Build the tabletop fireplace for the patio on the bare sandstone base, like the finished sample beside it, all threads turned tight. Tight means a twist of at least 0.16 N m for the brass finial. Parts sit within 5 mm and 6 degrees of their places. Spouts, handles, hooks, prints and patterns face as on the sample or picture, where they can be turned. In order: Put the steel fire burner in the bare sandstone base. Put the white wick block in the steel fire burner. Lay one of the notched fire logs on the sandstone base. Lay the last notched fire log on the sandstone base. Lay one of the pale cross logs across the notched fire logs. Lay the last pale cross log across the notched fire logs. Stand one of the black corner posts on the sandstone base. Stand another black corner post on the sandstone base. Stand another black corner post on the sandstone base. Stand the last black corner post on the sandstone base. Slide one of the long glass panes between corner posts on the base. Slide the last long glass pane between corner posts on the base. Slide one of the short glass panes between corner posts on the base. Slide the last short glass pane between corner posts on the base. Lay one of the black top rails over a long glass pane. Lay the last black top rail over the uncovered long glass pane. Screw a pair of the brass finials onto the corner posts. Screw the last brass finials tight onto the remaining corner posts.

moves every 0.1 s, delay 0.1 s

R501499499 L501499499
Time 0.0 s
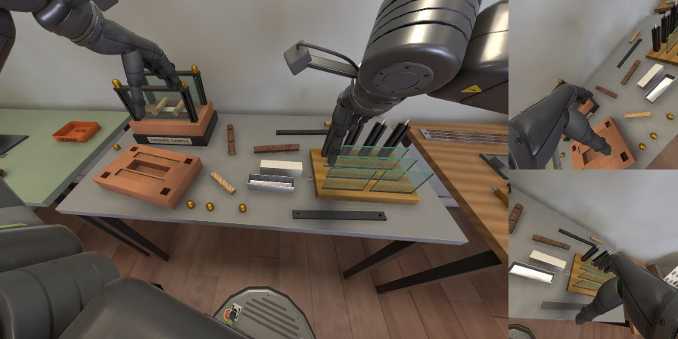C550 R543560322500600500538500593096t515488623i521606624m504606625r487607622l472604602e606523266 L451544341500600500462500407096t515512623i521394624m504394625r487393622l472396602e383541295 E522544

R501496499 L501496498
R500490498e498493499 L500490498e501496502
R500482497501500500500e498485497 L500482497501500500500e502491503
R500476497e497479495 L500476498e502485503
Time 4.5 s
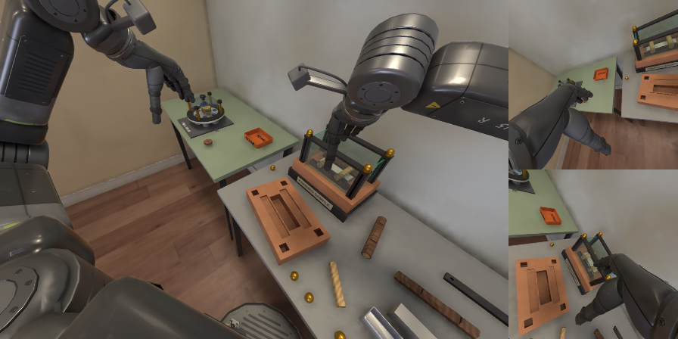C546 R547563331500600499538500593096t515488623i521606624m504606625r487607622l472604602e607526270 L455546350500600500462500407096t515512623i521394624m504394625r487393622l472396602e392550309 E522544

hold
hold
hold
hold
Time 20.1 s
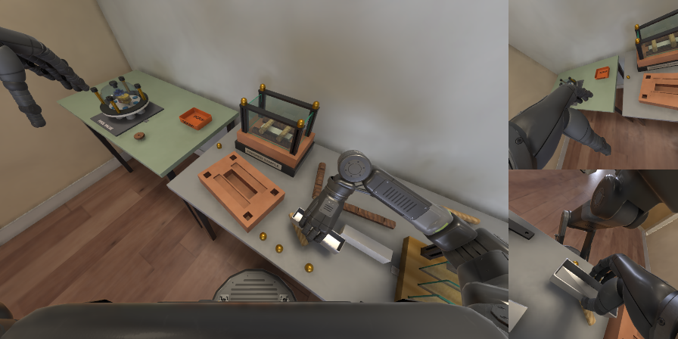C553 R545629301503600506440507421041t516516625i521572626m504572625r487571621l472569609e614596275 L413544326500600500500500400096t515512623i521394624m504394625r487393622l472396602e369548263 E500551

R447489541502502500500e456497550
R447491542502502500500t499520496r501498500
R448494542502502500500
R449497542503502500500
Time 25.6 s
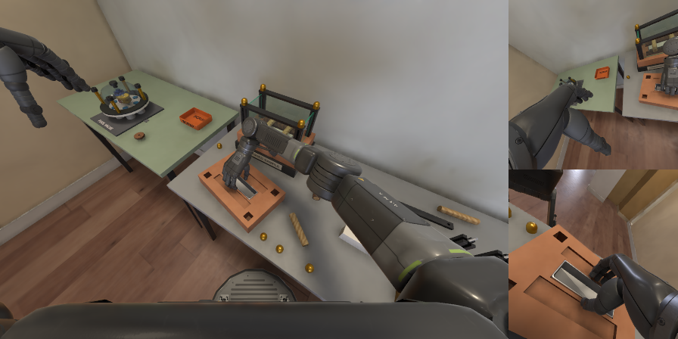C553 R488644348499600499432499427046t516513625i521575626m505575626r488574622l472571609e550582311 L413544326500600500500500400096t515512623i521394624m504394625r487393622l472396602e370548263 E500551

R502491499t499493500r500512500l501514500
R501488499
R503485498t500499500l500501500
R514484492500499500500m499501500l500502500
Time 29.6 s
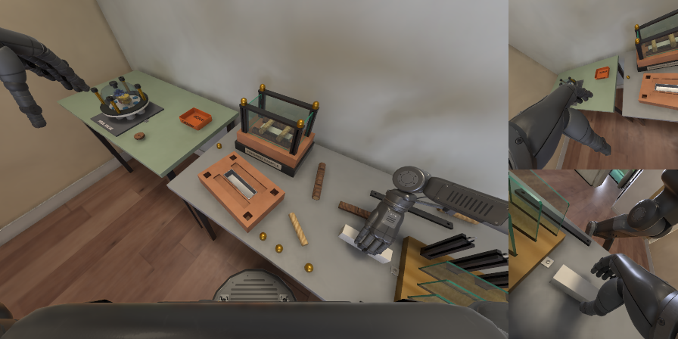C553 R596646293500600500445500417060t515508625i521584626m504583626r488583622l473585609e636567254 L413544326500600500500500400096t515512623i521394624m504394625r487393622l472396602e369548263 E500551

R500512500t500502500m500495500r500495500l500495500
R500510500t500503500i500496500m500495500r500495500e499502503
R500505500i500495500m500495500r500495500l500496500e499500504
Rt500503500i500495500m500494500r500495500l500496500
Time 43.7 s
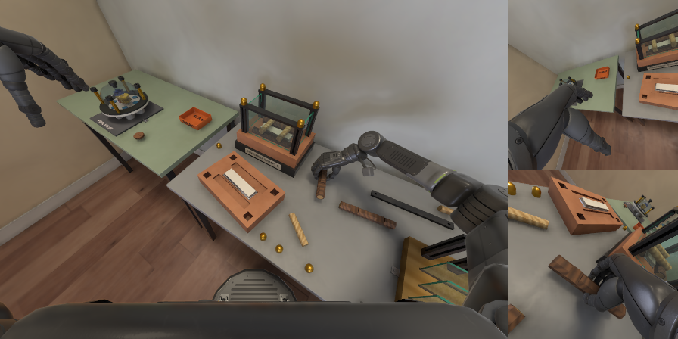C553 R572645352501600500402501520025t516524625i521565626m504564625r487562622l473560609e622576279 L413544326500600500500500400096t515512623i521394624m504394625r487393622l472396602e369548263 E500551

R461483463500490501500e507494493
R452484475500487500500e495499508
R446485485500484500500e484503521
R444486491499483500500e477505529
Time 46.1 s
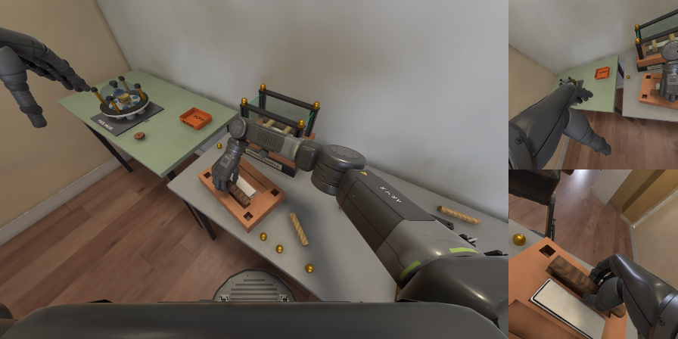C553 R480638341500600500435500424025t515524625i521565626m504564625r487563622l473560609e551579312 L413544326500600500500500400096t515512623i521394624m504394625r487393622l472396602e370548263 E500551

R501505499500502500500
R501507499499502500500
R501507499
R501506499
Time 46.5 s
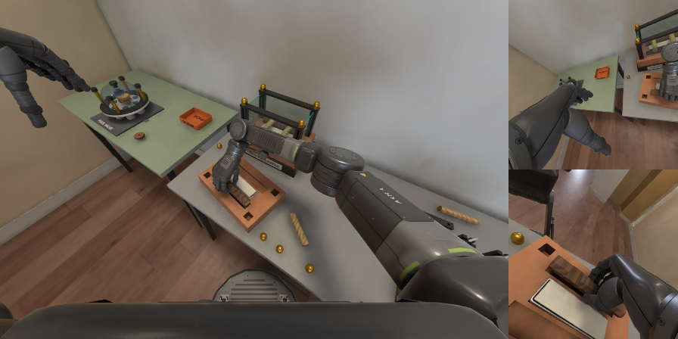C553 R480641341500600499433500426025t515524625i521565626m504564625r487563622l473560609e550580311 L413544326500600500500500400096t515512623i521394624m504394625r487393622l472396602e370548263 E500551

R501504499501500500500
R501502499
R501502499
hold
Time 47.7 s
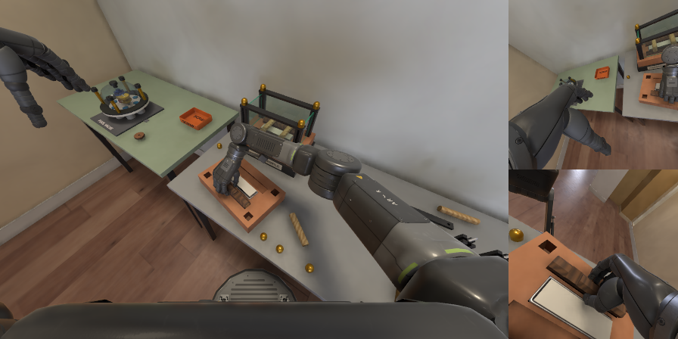C553 R480644341500600500433500426028t515523624i522566626m504565626r487563622l473560609e549581311 L413544326500600500500500400096t515512623i521394624m504394625r487393622l472396602e370548263 E500551

R502494499t500497500i500503500m500503500r500503500l500504500
R501491499t500494500i500507499m500506499r500509500l500509500
R501488499t500496500i500505499l500510500
R501484499t500501500l500510500
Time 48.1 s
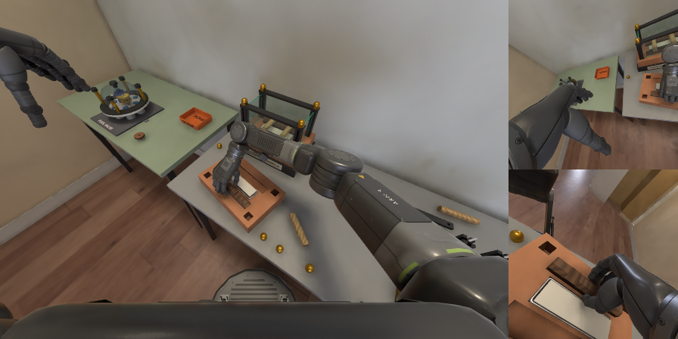C553 R480642341500600500433500426037t515519624i521571626m504570625r487570622l472567609e550580312 L413544326500600500500500400096t515512623i521394624m504394625r487393622l472396602e370548263 E500551

R501482499r500501500e504488505
R501487499e502489505
Ri499499500
hold
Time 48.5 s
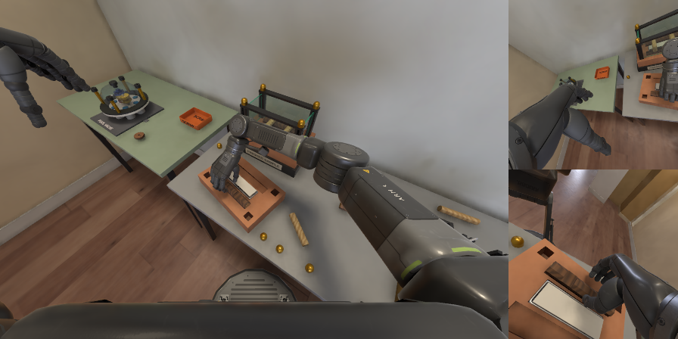C553 R480636341500600500433500426037t515521624i522573625m504573625r487573622l472575609e552577313 L413544326500600500500500400096t515512623i521394624m504394625r487393622l472396602e370548263 E500551

hold
hold
hold
R501498498
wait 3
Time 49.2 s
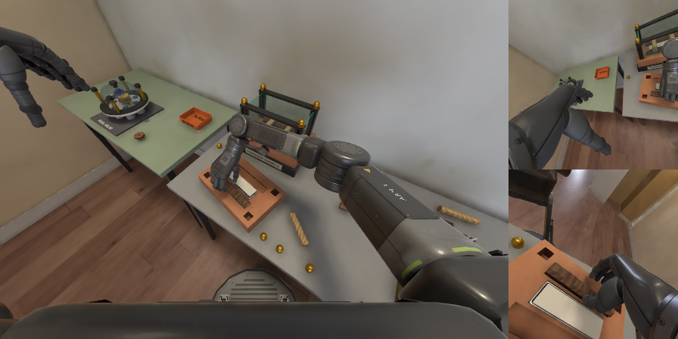C553 R480636341500600500433500426036t515521624i521572625m504573625r487573622l472575609e552577313 L413544326500600500500500400096t515512623i521394624m504394625r487393622l472396602e370548263 E500551

R512493497500512500500t500494500i500506500m500506500r500506500l500506500
R524487494500524500500t500489500i500511500m500510500r500511500l500510500
R537488493500530500500t500490500l500509500
R543493491500530500500e569499489
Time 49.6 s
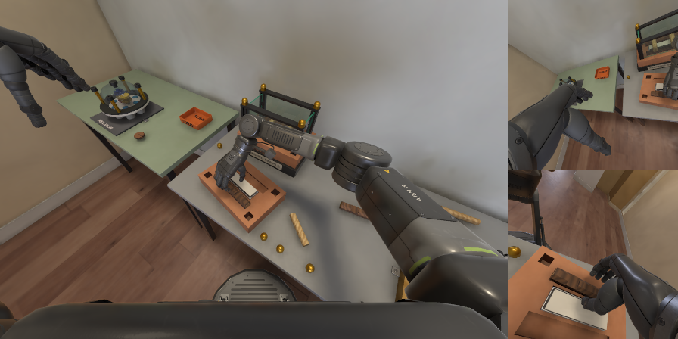C553 R486633339501600500419501442050t515514624i521580625m504580625r487580622l472583610e564577313 L413544326500600500500500400096t515512623i521394624m504394625r487393622l472396602e371548263 E500551

R547498491500531500500e568498483
R548501491500531501500e565497477
R550503491500531501500
R552503491500531500500
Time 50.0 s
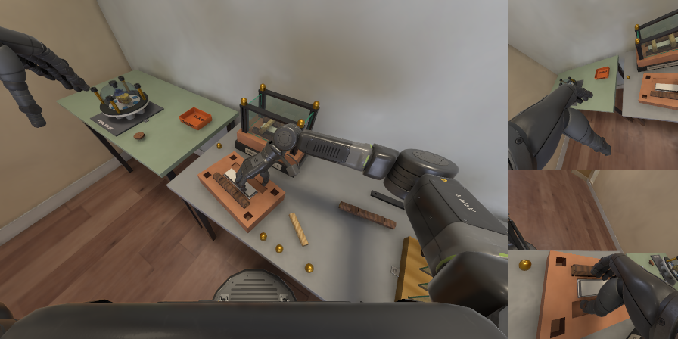C553 R505633336500600500402500483057t515511624i521583625m504583625r487584622l472585609e591577306 L413544326500600500500500400096t515512623i521394624m504394625r487393622l472396602e370548263 E500551

R553504492499531500500
R554506492499531500500
R554506492500531500500
R554505491500531500500
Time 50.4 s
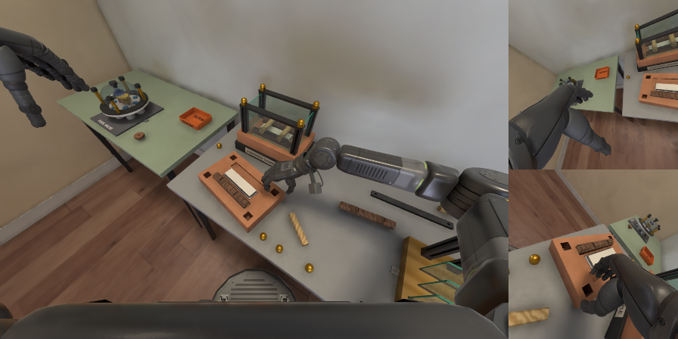C553 R527635333500600500404500527057t515511624i521583625m504583625r487584622l472585609e614575291 L413544326500600500500500400096t515512623i521394624m504394625r487393622l472396602e370548263 E500551

R554505492500531500500
R553506492500531500500
R554506492500531500500
R553506492500531500500
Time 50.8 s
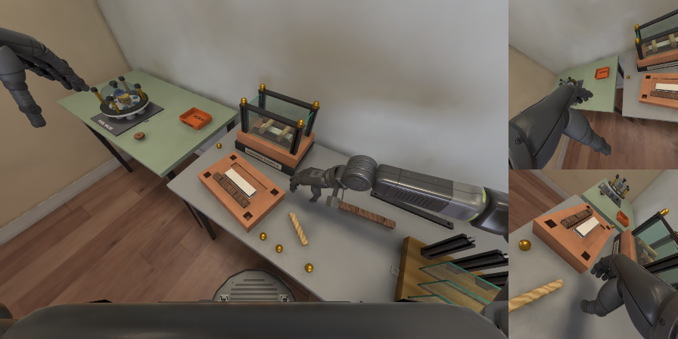C553 R549637330500600500425500566057t515511624i521583625m504583625r487584622l472585609e628572273 L413544326500600500500500400096t515512623i521394624m504394625r487393622l472396602e369548263 E500551

R553506492500531500500
R553506492499531500500
R553506493499531500500
R553507492500532500500
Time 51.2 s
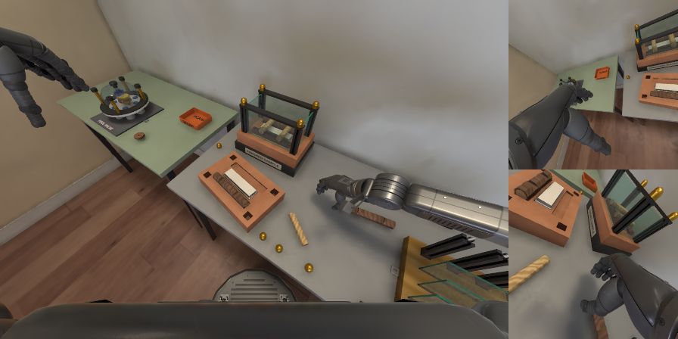C553 R574640326500600500466500594057t515511624i521583625m504583625r487584622l472585609e637565253 L413544326500600500500500400096t515512623i521394624m504394625r487393622l472396602e369548264 E500551

R552507492500531499500
R552507493500531499500
R552507493500531500500
R549508493500530500500
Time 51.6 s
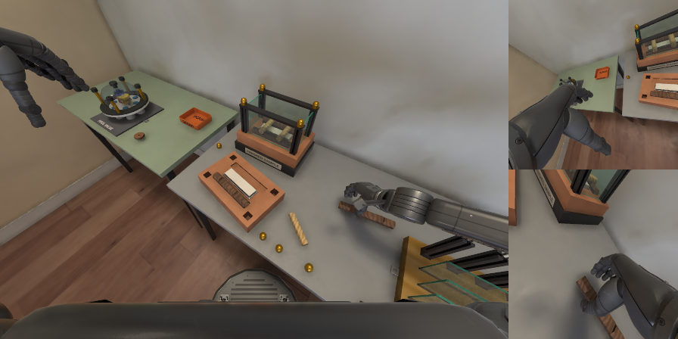C553 R596643323500600500510500600057t515511624i521583625m504583625r487584622l472585609e639559245 L413544326500600500500500400096t515512623i521394624m504394625r487393622l472396602e369548264 E500551

R541509495500526500500
R532509496500521500500
R518505498500512500500
hold
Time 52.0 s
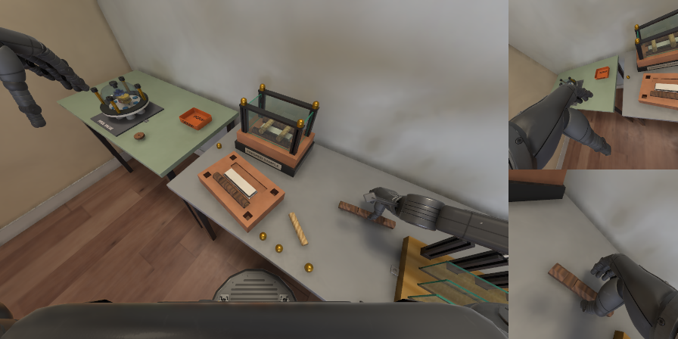C553 R609647321500600500538500593057t515511624i521583625m504583625r487584622l472585609e639558243 L413544326500600500500500400096t515512623i521394624m504394625r487393622l472396602e369548264 E500551

hold
hold
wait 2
R498500501
R498500502
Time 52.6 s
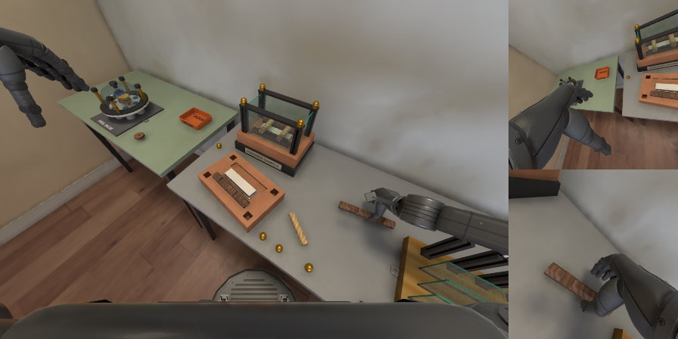C553 R609647321500600500539500592057t515511624i521583625m504583625r487584622l472585609e639558243 L413544326500600500500500400096t515512623i521394624m504394625r487393622l472396602e369548264 E500551

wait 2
R500500500
hold
R500502500t500506500i500495500m500496500r500496500l500496500
R501508500t500507500m500495500r500495500
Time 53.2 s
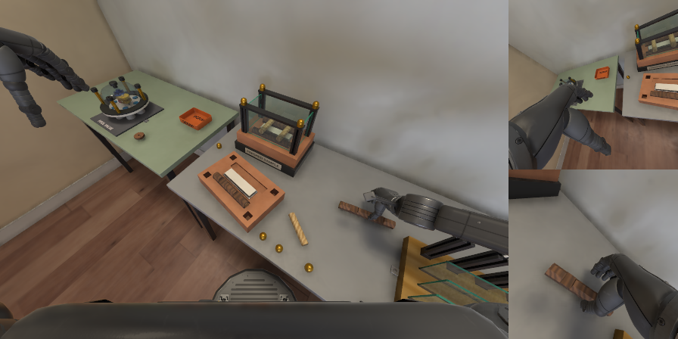C553 R609647322500600500539500592057t515511624i521583625m504583625r487584622l472585609e639558244 L413544326500600500500500400096t515512623i521394624m504394625r487393622l472396602e369548264 E500551

R501514499i500495500l500496500
R500517499t500504500i500495500m500495500r500495500l500496500
R500517500t500504500i500495500m500495500r500494500l500496500
R500515500l500496500
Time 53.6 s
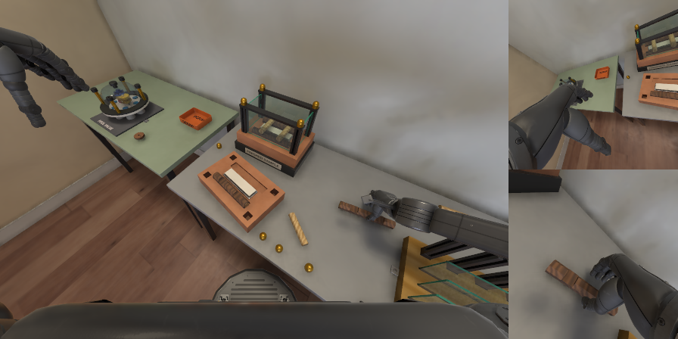C553 R609653321500600500539500592044t515518624i521576625m504576625r487577622l472579610e639562245 L413544326500600500500500400096t515512623i521394624m504394625r487393622l472396602e369548264 E500551

R500510500t500504500i500496500m500495500r500494499l500496500e498505506
R499505500t500504500i500496500m500495500r500494499l500496500e499501505
Rt500504500i500496500r500494500l500496500
Rt500504500i500496500m500495500r500495500l500496500
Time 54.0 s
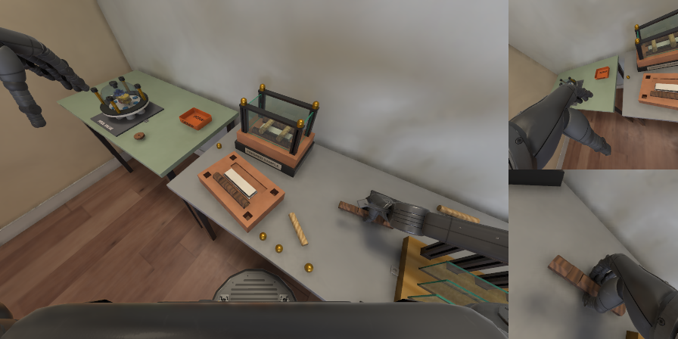C553 R609657321500600500539500592035t515521624i521572625m504571625r487571621l472575609e638563247 L413544326500600500500500400096t515512623i521394624m504394625r487393622l472396602e369548264 E500551

Rt500504500i500496500m500496500r500495500l500495500
Rt499500500i500496500m500495500r500495500l500495500
Ri501496500m500495500r500495500l500495500
Rt500505499i500499500m499500500r500499500l500495500
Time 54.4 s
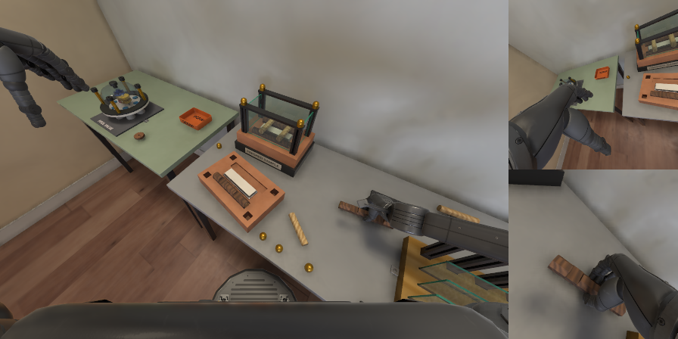C553 R609657321500600500539500592028t515524625i521567625m504566625r487565622l472569610e638563247 L413544326500600500500500400096t515512623i521394624m504394625r487393622l472396602e369548264 E500551

Rt501514497i500497499m500500499r500499500
Rt502522494i500494498m500499498r500498499
Rt502522494i500491497m500496498
Rt501520494i500489497m500494498r501496499l501499500
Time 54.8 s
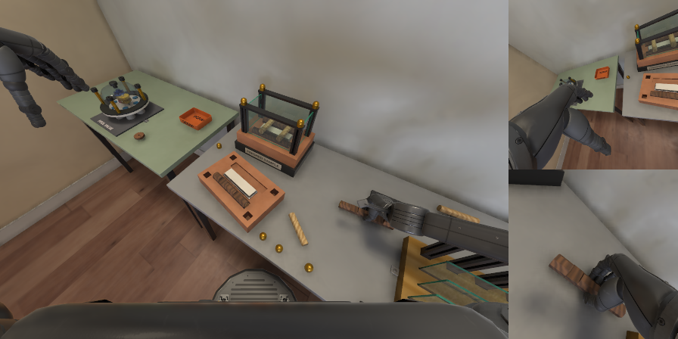C553 R609657321500600500539500592026t516526624i521567625m504566625r487564622l472565610e638563247 L413544326500600500500500400096t515512623i521394624m504394625r487393622l472396602e369548264 E500551

hold
hold
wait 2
R501498501
hold
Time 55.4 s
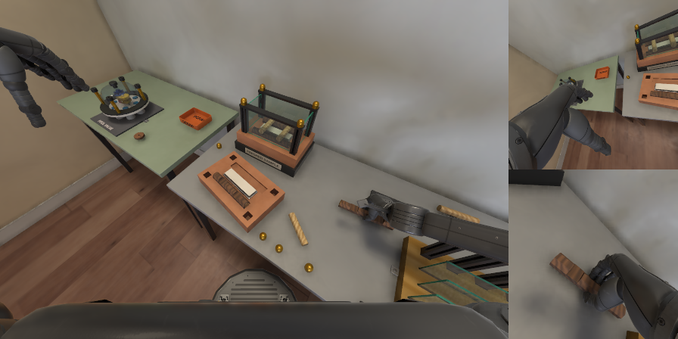C553 R609657321500600500539500592025t517526624i521567625m504566625r488564622l473564609e638563247 L413544326500600500500500400096t515512623i521394624m504394625r487393622l472396602e369548264 E500551

hold
Rt499519494
hold
R499498500
R494488502500501500500
R487475506500503500500
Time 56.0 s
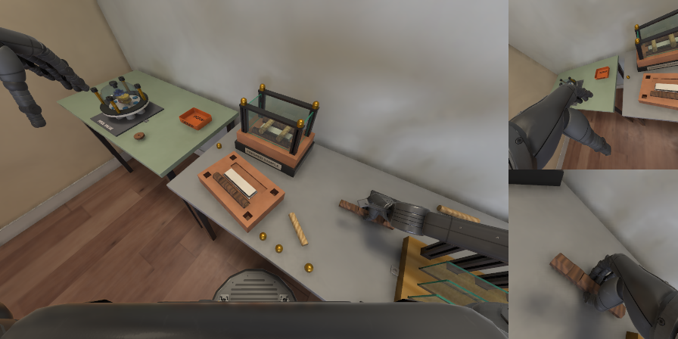C553 R609656321500600500539500592025t516527624i521567625m504566625r488564622l473564609e638562247 L413544326500600500500500400096t515512623i521394624m504394625r487393622l472396602e369548264 E500551

R472470513500504500500
R456474520500504500500
R443479525500505500500
R438482528499505500500
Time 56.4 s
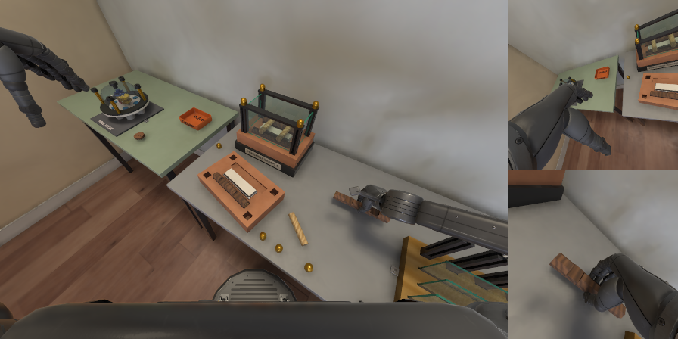C553 R596646328500600500544500590025t516527624i521567625m504566625r488564622l473564609e635569256 L413544326500600500500500400096t515512623i521394624m504394625r487393622l472396602e369548264 E500551

R437485528499505500500e470534554
R438487527500505500500e464530555
R436488525500505500500e457527555
R435489524500505500500e450525553
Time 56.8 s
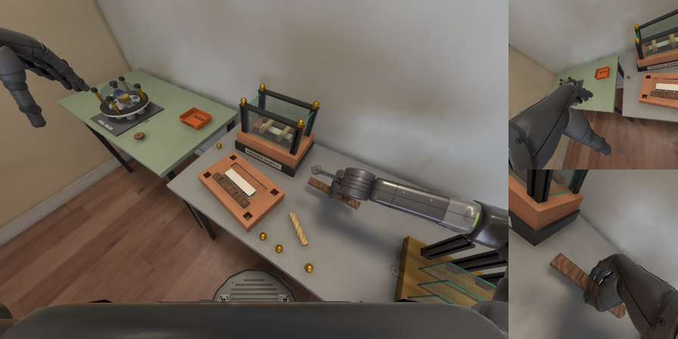C553 R573641338500600500550500587025t516527624i521567625m504566625r488564622l473564609e626579272 L413544326500600500500500400096t515512623i521394624m504394625r487393622l472396602e369548263 E500551

R435489522500504500500e446520549
R434490521501504500500e441516545
R434491519501504500500e439511540
R433491517501504500500t498519495i499489497r500495498e435508535
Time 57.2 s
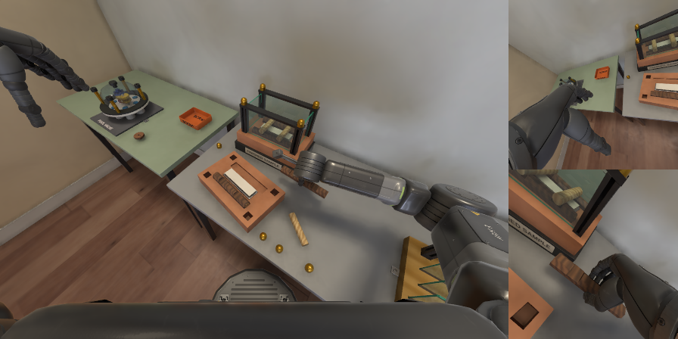C553 R543636348500600500556500583025t516527624i521567625m504566625r488564622l473564609e598589297 L413544326500600500500500400096t515512623i521394624m504394625r487393622l472396602e370548263 E500551

R433492515500503500500e433505529
R433493513500503500500e432501523
R437496512500504500500e434498517
R443500510501504501500e438497511
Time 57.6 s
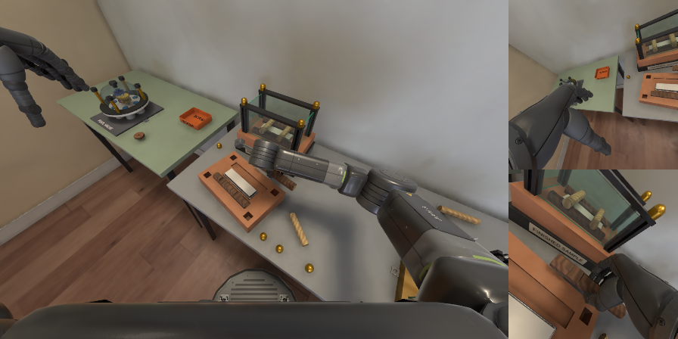C553 R515634355501600499561500580025t516526624i520567625m504566625r487563622l473564609e570590307 L413544326500600500500500400096t515512623i521394624m504394625r487393622l472396602e370548263 E500551

R454505508501503501500
R468511505501503501500
R484510502
R495504500500501500500
